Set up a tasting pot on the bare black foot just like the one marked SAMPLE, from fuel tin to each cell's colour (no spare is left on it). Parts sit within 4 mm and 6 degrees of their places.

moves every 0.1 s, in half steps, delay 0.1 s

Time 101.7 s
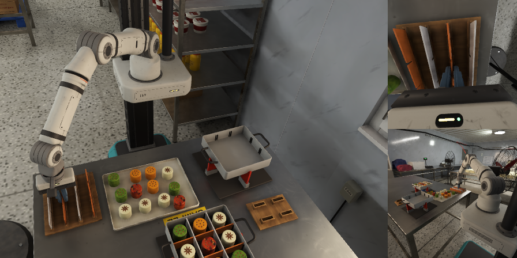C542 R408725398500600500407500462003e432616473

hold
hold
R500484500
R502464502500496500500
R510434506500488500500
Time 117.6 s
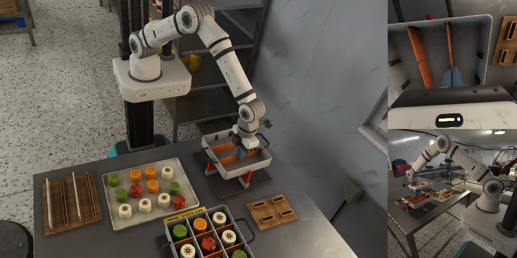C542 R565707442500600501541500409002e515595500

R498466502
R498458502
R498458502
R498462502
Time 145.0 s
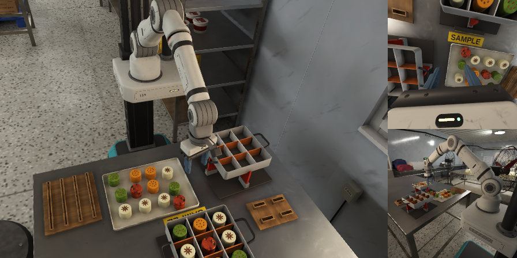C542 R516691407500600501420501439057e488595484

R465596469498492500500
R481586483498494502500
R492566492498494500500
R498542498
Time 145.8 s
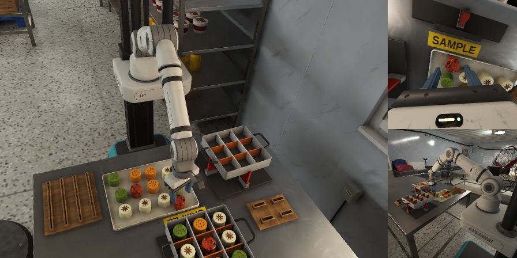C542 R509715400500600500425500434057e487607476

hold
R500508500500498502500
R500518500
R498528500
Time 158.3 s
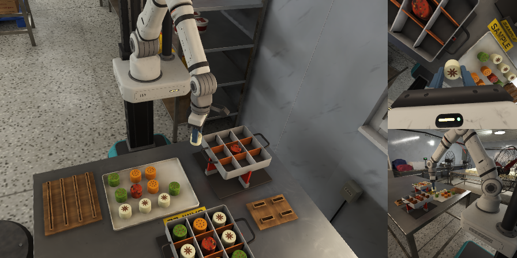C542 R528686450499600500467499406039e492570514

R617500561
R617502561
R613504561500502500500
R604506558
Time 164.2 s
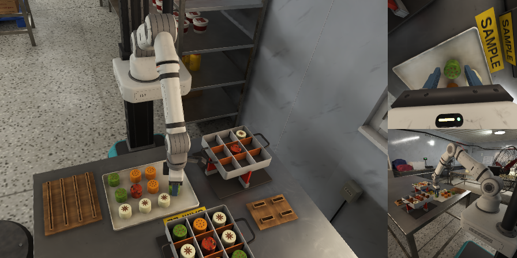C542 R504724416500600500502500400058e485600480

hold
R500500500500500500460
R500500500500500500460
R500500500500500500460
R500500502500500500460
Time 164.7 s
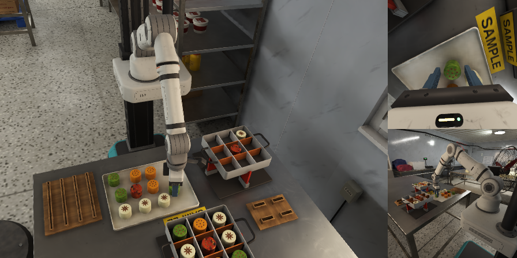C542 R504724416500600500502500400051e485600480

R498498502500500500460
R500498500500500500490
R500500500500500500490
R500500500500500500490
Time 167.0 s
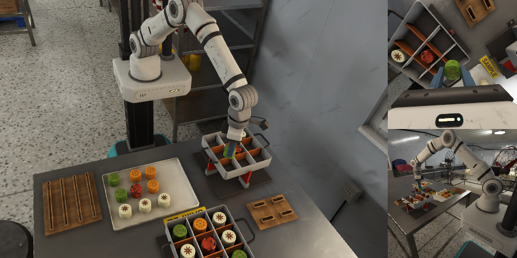C542 R558686433500600500474500403039e510589501

R612506539500512500500
R589514530500510498500
R561520522500508498500
R531520513
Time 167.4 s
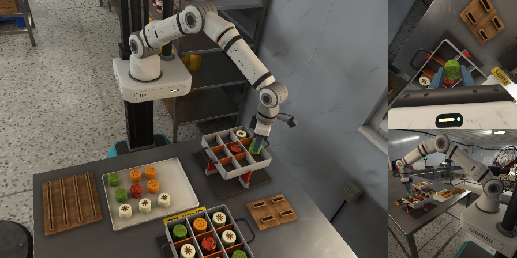C542 R580689440499600500466500406039e520598503

R512516506
hold
R500500500500502500500
hold
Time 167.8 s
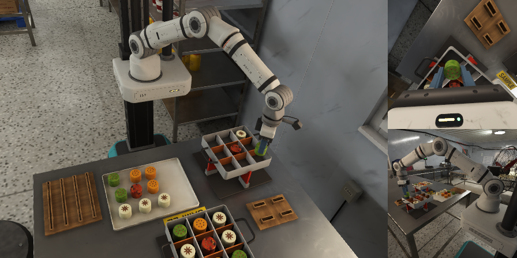C542 R583691441500600500465500406039e522599503

hold
R500514498
R500528498
R500540498500500498500
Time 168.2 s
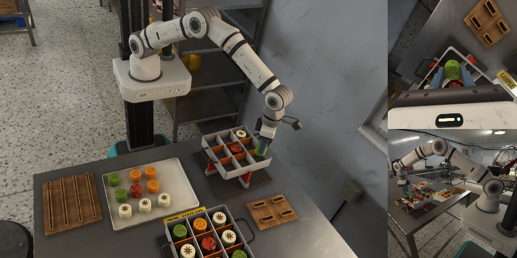C542 R583693441500600500464500407039e522601502

R500546500
R500542500
R500536500
R498520500
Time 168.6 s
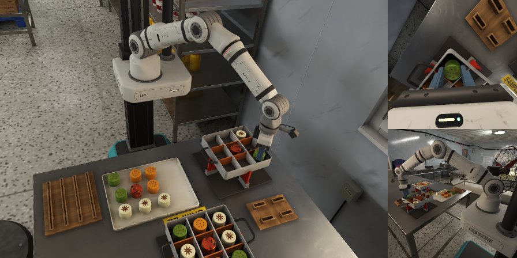C542 R583702441501600500464501407039e524604500

R498506500498500500510
R500498500498500500507
hold
hold
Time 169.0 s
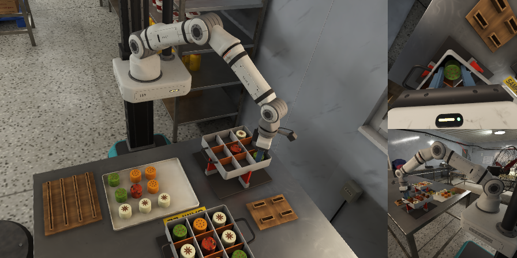C542 R583704441500600500464500407045e524604500

hold
hold
R500484500
R496466500
R474448499
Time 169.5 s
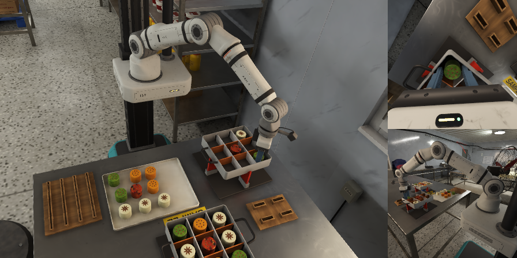C542 R583702441500600500464500407046e523603501

R444442496500498500500
R410456490
R383480487502498500512
R371494487
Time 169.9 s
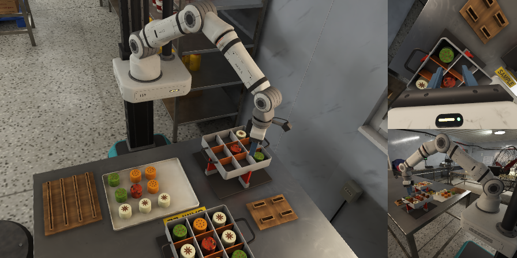C542 R569692440501600499465500406046e512590502

R367498487
R367500487500498502500
R369500487
R369500487
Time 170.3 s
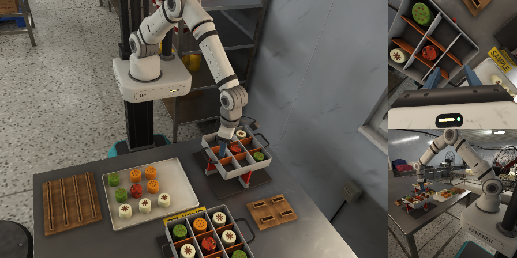C542 R540692437501600500466501406058e497580503

R369500487
R369506487500498502500
R371512487
R373522487
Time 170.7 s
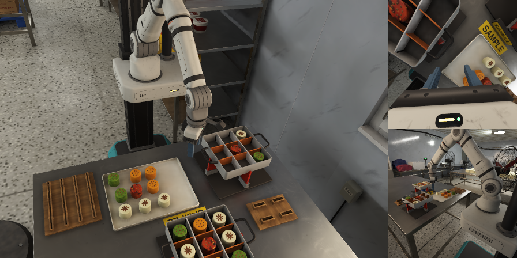C542 R512693435501600500467501406058e483575502

R375534487
R387554489500498502500
R408570490
R440574494
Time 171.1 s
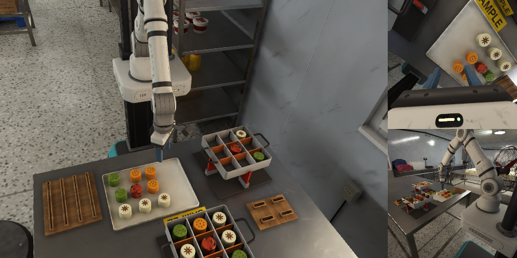C542 R486702433501600501468501405058e473578496

R468564497
R488544498
R496526500
R500512500
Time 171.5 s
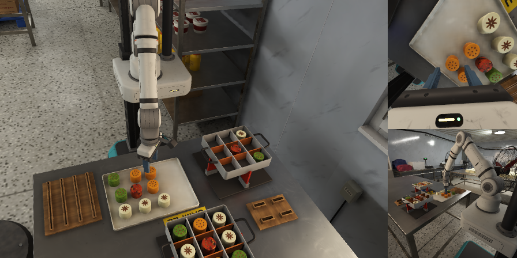C542 R480714433500600501468501405058e472583490

hold
hold
hold
R500514500498498500500
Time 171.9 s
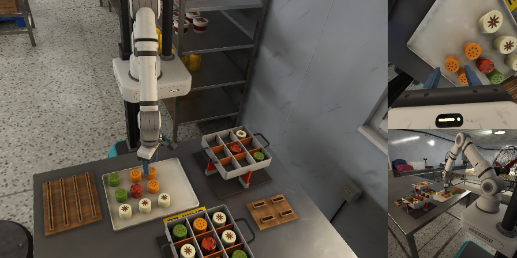C542 R480715433500600501468501405058e472584490

R500530502
R500538502
R500536500
R500520500
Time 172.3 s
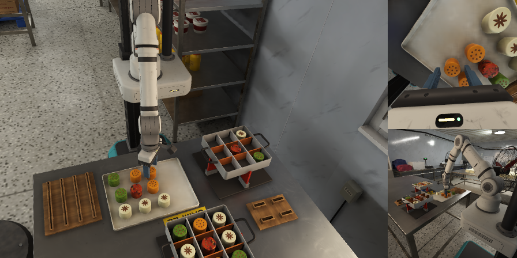C542 R480722433500600500469500405058e472588486

R500506500
hold
R500500500500500500460
R500500500500500500460
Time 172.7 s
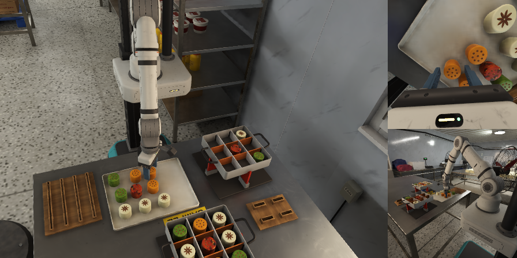C542 R480723433500600500469500405058e473588486

R500500502500500500460
R500498502500500500460
R500498500500500500460
R500500500500500500490
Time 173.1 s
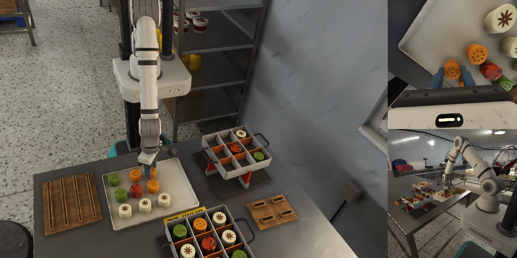C542 R480723433500600500469500405039e473588486

R500500500500500500490
R500500500500500500490
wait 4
R500484500
R500464500
R504436504
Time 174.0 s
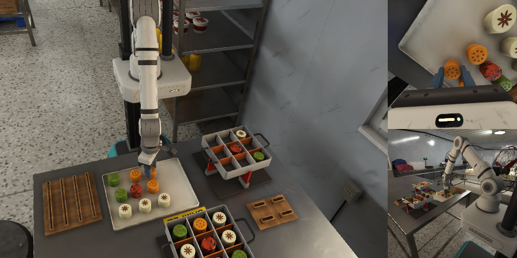C542 R480721433500600500469500405039e472586488

R512414508500502500500
R531398515
R551396524
R575410533502502500500
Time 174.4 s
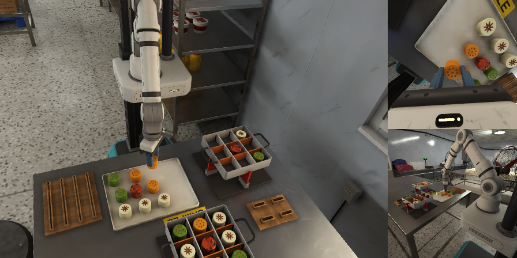C542 R485702435500600499468499405039e474574500

R596430542
R608456548
R614474551500502498500
R616488551
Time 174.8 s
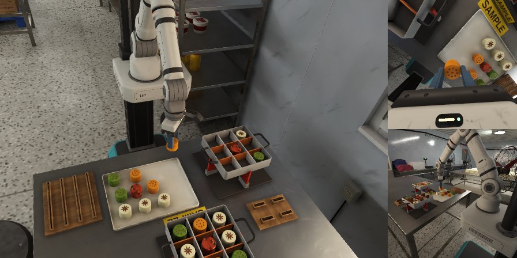C542 R506689444499600500467500406039e482569511

R618496551
R618502553502502500500
R618502553
R612502551500502498500
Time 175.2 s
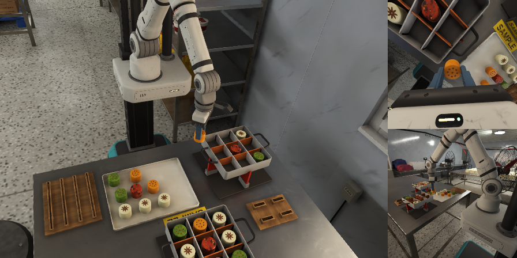C542 R531688455499600500465500406039e494570515

R604502546
R582508537
R559512526
R533512515
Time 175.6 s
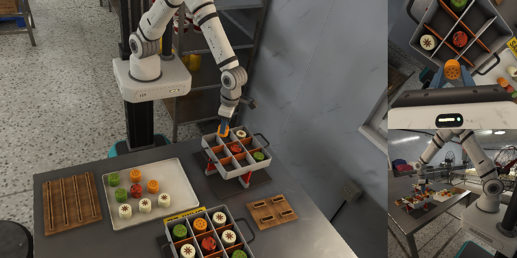C542 R551689463500600500465500406039e503573518

R514510505
hold
R500502500
hold
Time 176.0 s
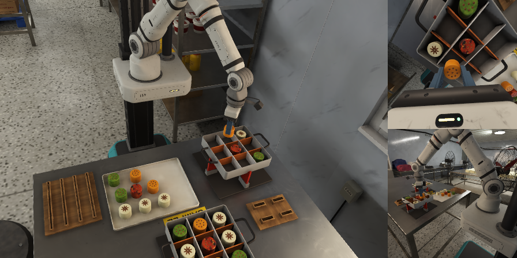C542 R555691465500600500465500406039e504574517

hold
R500508500
R500518500502500500500
R500528500
R500534500
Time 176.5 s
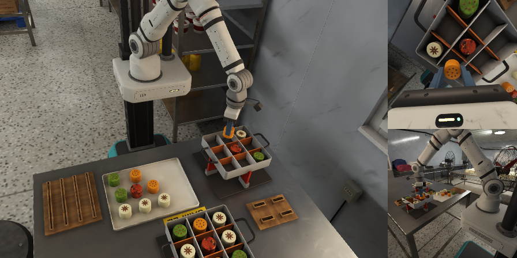C542 R555694465500600501465501406039e506576516

R498536500
R498536500
R500532500
R500524500
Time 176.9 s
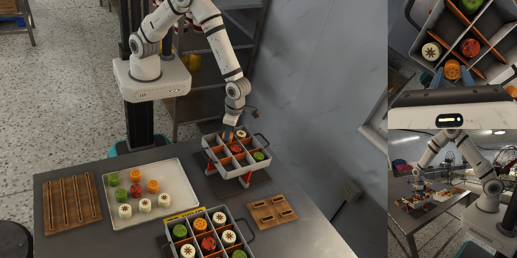C542 R554702464500600501465501406039e508579513

R500512500
R500504500500500500510
R500502500500500500507
hold
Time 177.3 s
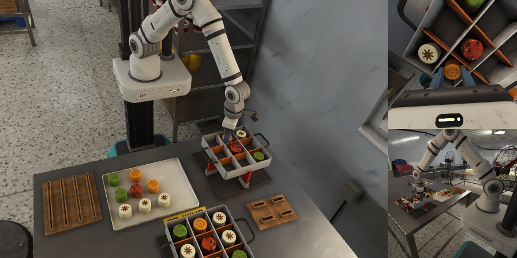C542 R554704465500600501465501406040e509580512

hold
hold
hold
hold
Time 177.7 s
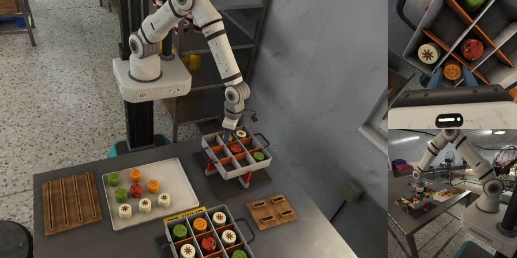C542 R554704464500600501465501406046e509580512

hold
R500484500
R498466498
R481448487
R459444472
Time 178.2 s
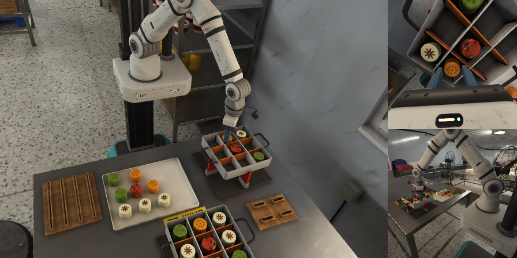C542 R553698463500600501465501406046e506577514

R428458451
R405478436500498500512
R395494426
R395500426
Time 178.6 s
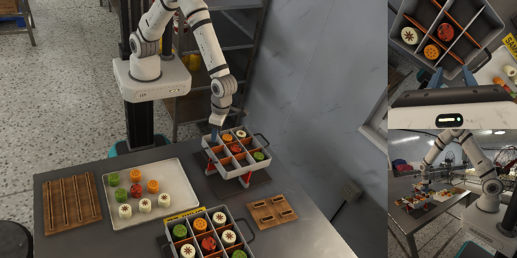C542 R534692451501600501466501406049e495574510

R395500426
R395500426498498502500
R395504426
R395510426
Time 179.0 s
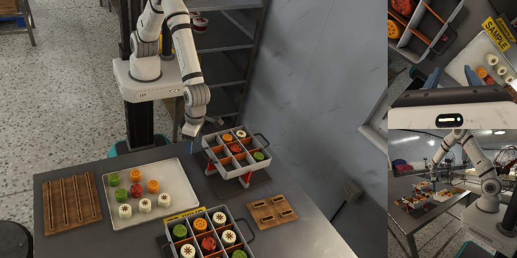C542 R511692435500600501466501406058e485575503

R397522428
R401536432500498500500
R413558440
R430574451498498502500
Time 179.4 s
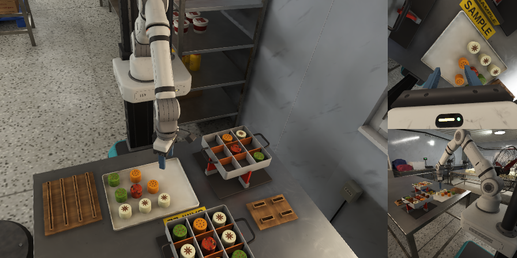C542 R490700421501600501467501405058e476583491

R457574468
R479562485
R494544496
R498526500
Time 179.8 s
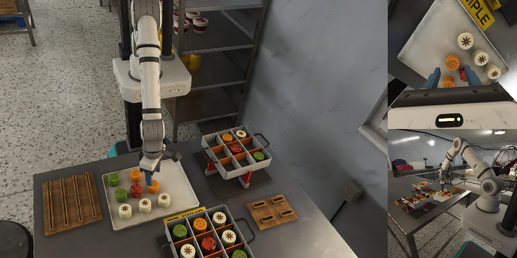C542 R484714417500600500468500405058e474591484

R500510500
R500502500
hold
hold
R500508500
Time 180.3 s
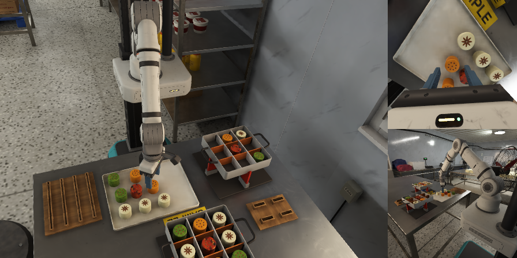C542 R484715417500600500468500405058e474592483

R500518500
R500528500
R502532502500498498500
R502528502
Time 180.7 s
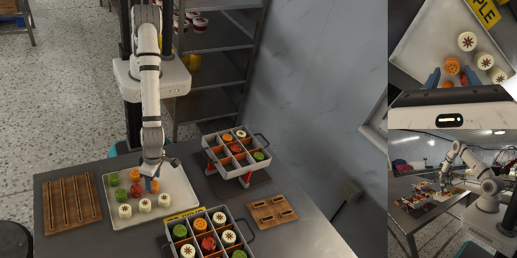C542 R484721417500600500468500405058e474595481

R500522500500500500500
R498512500
hold
hold
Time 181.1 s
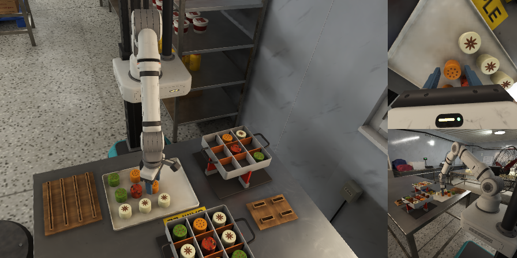C542 R484724417500600500468500405058e474597480

R500498500500500500460
R500498500500500500460
R500500500500500500460
R500500500500500500460
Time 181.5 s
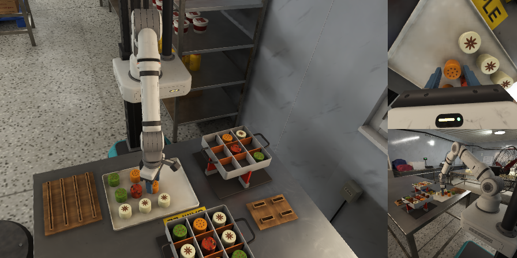C542 R484724417500600500468500405044e474597480

R500500500500500500460
R500498500500500500490
R500498500500500500490
R500500500500500500490
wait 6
R500482500
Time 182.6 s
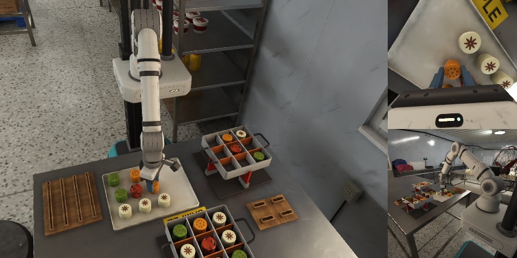C542 R484724417500600500468500405039e474597480

R502462502
R506432504
R516410505
R538396508500502500500
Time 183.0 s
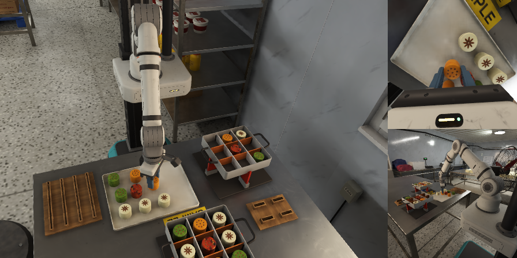C542 R485713417500600500468500405039e474589485

R563396513
R589412520
R607434526
R621458527502502500500
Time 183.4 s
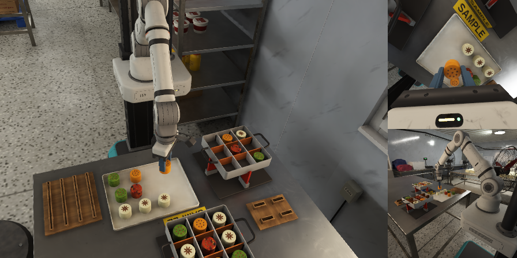C542 R500693420500600500468500405039e481581495

R627476529
R629490531
R629496531500502498500
R629498531
